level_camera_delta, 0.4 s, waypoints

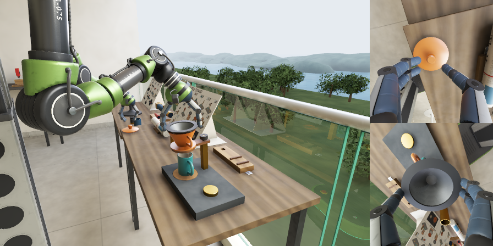R -14 244 722, 7 100 4, -100 7 3, 108, tips 0 -63 145, 12 62 147, -12 62 147. L -351 391 1286, 0 100 0, 99 0 10, 41, tips 0 29 145, 12 -28 146, -12 -29 146. Base. Camera 471, 0 31 95, 100 1 0

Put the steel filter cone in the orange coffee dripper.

R499509499500500500485t500511502i500489502m500491501 L500500500500500500501t500500500i500499500m500500500 B500500500
